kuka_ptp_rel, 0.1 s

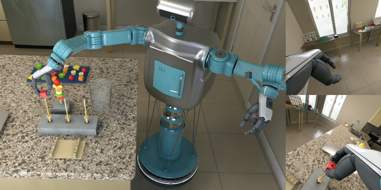R joints 104 27 -75 51 50 -84 78, 719 -314 215, 21 16 -96, 61 -79 0, 21, tips 16 26 124, 22 62 126, 4 63 125. L joints 84 95 -44 104 84 -78 63, 456 509 291, 34 -37 -87, -73 -68 0, 14, tips 15 -27 124, 15 -67 125, 7 -44 74. Torso joints 299. Base. Camera 1266 604 991, -65 -44 -62, -59 81 4

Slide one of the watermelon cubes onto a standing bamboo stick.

R: PTP_REL {A1 -0.26, A2 0.02, A3 -0.02, A4 0.04, A5 -0.10, A6 0.22, A7 0.13}
R: GRIP(6.3)
L: GRIP(14.4)
